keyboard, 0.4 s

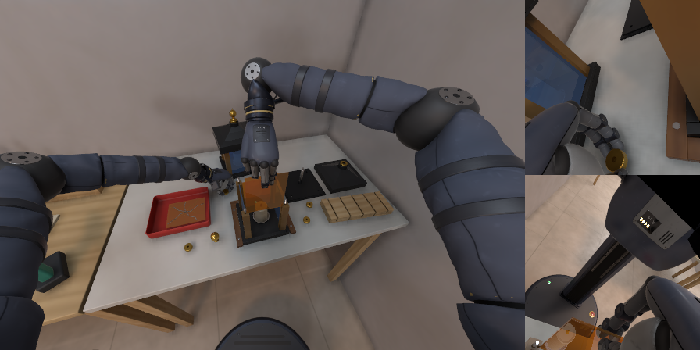R 13 310 295, 1 100 -2, 4 -2 -100, 0, tips 15 37 124, 24 48 125, 6 52 125, -10 43 56, -22 41 51. L -156 576 483, -1 100 0, -63 -1 -77, 17, tips 15 -31 124, 24 -63 125, 6 -63 124, -10 -43 55, -22 -42 51. Base. Head 0 45. Camera 590, 0 70 71, 100 0 0

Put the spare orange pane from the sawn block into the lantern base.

R> f8 L> x15
